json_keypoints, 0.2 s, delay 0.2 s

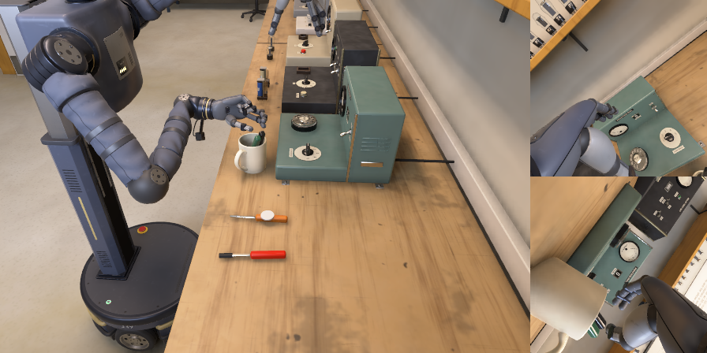R 501 -87 137, 71 -71 -4, 71 71 1, 31, tips 15 24 124, 23 70 125, 6 70 126, -10 40 61, -22 39 56. L 603 -39 380, 0 0 -100, -100 0 0, 96, tips 15 12 123, 21 -106 124, 4 -106 125, -13 -107 122, -28 -104 102. Camera 606 -1004 655, -7 79 -60, 100 8 -1
{"right": {"points": [416.0, -2.4, 141.4, 482.8, -105.2, 136.4, 518.8, -69.3, 137.2], "thumb": [15.5, 24.3, 124.2], "index": [23.3, 70.1, 125.2], "middle": [6.5, 69.9, 125.5], "ring": [-10.0, 40.2, 61.5], "little": [-21.9, 39.0, 55.8]}, "left": {"points": [602.9, -38.7, 499.9, 544.8, -38.8, 380.0, 660.8, -38.6, 379.9], "thumb": [15.0, 12.0, 123.1], "index": [21.1, -105.6, 124.2], "middle": [4.0, -106.2, 125.3], "ring": [-12.6, -106.9, 121.5], "little": [-28.2, -104.4, 102.2]}}

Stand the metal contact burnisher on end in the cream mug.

{"right": {"points": [388.7, 26.5, 200.8, 452.7, -79.1, 195.8, 494.2, -37.6, 196.6], "thumb": [15.5, 19.9, 124.2], "index": [23.3, 73.8, 125.2], "middle": [6.5, 73.7, 125.5], "ring": [-10.0, 40.2, 64.7], "little": [-20.9, 39.0, 58.4]}, "left": {"points": [602.6, -38.5, 500.0, 544.6, -38.5, 380.1, 660.6, -38.5, 380.0]}}
